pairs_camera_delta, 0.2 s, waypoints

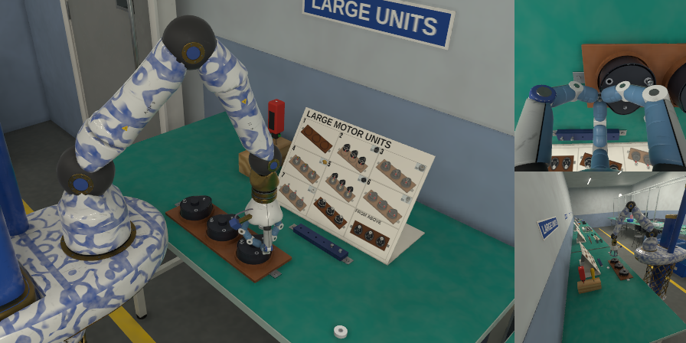R 14 187 1249, -2 86 51, -22 -50 84, 7, tips 0 -12 132, 9 5 132, -10 5 132. Base. Camera 871, 1 -86 -51

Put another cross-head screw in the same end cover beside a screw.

position x=-12 y=+5 z=+8 rotation rx=+0.0 ry=+0.0 rz=+0.1 grip=-2 thumb thumb_x=+0 thumb_y=+1 thumb_z=+0 index index_x=-1 index_y=-1 index_z=+0 middle middle_x=+1 middle_y=-1 middle_z=+0 | base forward=+0 left=+0 turn_left=+0.0
